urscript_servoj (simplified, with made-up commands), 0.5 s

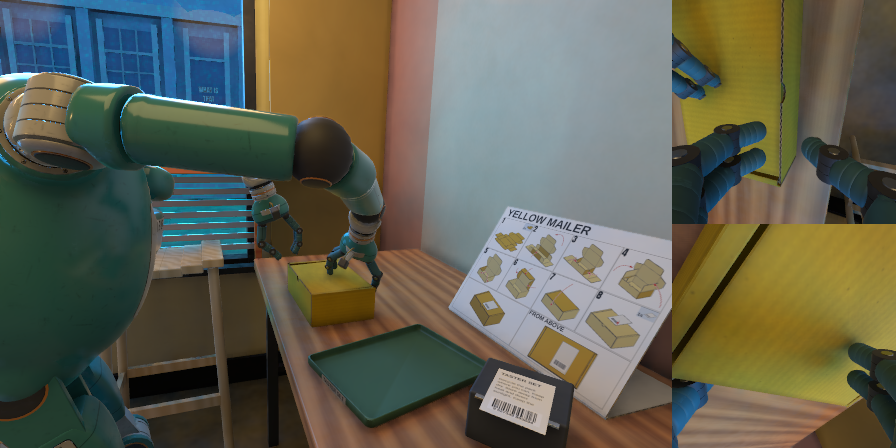R joints 86 50 -90 78 110 -40 -87, 578 -89 82, 18 49 -85, -57 76 32, 99, tips 0 -59 146, 12 57 147, -12 57 147. L joints 89 39 -78 114 63 -82 83, 440 12 142, 33 -7 -94, -92 20 -34, 26, tips 0 22 145, 12 -21 146, -12 -21 146. Torso joints 472. Base. Camera 84 -851 401, 49 85 -20, 87 -50 3
right: servoj([1.5041, 0.8680, -1.5637, 1.3695, 1.9181, -0.6938, -1.5269])
right: rq_move(55)
right: set_thumb([0.000, -0.059, 0.146])
right: set_index([0.012, 0.057, 0.147])
right: set_middle([-0.012, 0.057, 0.147])
left: servoj([1.5607, 0.6828, -1.3589, 1.9819, 1.0989, -1.4279, 1.4542])
left: rq_move(201)
left: set_thumb([0.000, 0.022, 0.145])
left: set_index([0.012, -0.021, 0.146])
left: set_middle([-0.012, -0.021, 0.146])
set_torso([0.472])
set_base([0.000, 0.000, 0.0000])

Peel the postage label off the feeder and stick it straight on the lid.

right: servoj([1.4653, 0.8885, -1.5244, 1.3755, 1.9476, -0.6704, -1.5897])
right: rq_move(54)
right: set_index([0.012, 0.058, 0.147])
right: set_middle([-0.012, 0.058, 0.147])
left: servoj([1.5628, 0.6817, -1.3592, 1.9804, 1.0987, -1.4316, 1.4549])
set_base([0.000, 0.000, 0.0002])
